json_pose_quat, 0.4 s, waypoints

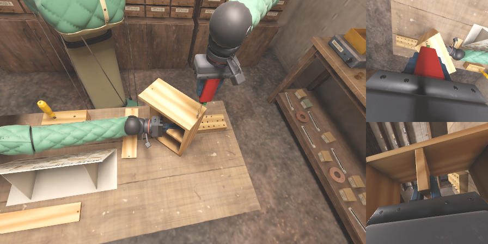R 676 107 158, 58 81 0, 0 0 -100, 15. L 727 139 455, 1 1 -100, -41 -91 -1, 42. Base. Camera 950 -182 868, -35 39 -85, 58 80 13
{"right": {"position": [0.676, 0.107, 0.158], "rotation": [0.673, -0.673, 0.216, -0.216], "gripper": 0.015}, "left": {"position": [0.727, 0.139, 0.455], "rotation": [0.003, -0.977, 0.212, -0.003], "gripper": 0.042}, "base": [0.000, 0.000, 0.000]}

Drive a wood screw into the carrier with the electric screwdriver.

{"right": {"rotation": [0.673, -0.673, 0.215, -0.217], "gripper": 0.000}, "left": {"position": [0.727, 0.139, 0.439], "rotation": [0.002, -0.976, 0.216, -0.001], "gripper": 0.032}}
